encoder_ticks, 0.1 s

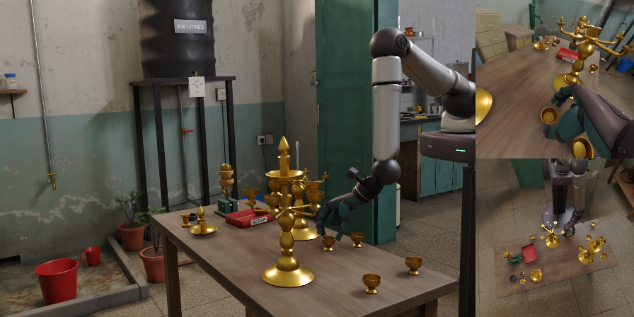R joints -5 62 8 109 66 -45 21, 547 -2 49, 41 11 -91, 26 -97 0, 49, tips 15 16 124, 23 80 125, 6 80 125, -10 41 65, -21 39 58. Torso joints 735. Base. Camera 1190 1016 462, -34 -93 -15, -94 35 -5
1992,2756,2145,3283,2798,1532,2286,49,15,16,124,23,80,125,6,80,125,-10,41,65,-21,39,58,735,0,0,2048

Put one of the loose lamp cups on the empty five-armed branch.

1988,2782,2144,3256,2805,1530,2283,44,15,19,124,23,78,125,6,78,125,-10,40,65,-21,39,59,735,0,0,2048
